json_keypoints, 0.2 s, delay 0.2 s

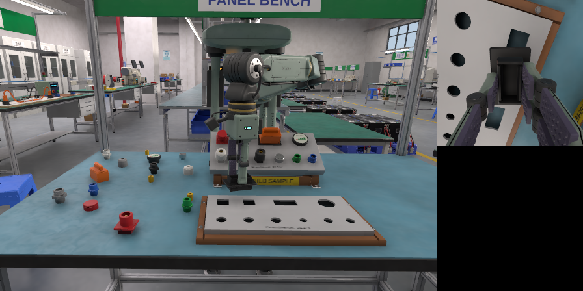R 807 -72 100, 1 0 -100, -96 -26 -1, 26. Base. Camera 1428 -127 336, -97 1 -26, 0 100 1
{"arm": {"points": [805.8, -71.2, 220.2, 828.8, -65.6, 100.4, 784.3, -77.8, 100.1]}, "base": [0.0, 0.0, 0.000]}

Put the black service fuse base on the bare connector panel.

{"arm": {"points": [807.5, 22.2, 207.8, 817.6, 22.6, 87.8, 797.6, 21.9, 87.8]}, "base": [-0.1, 0.0, 0.000]}
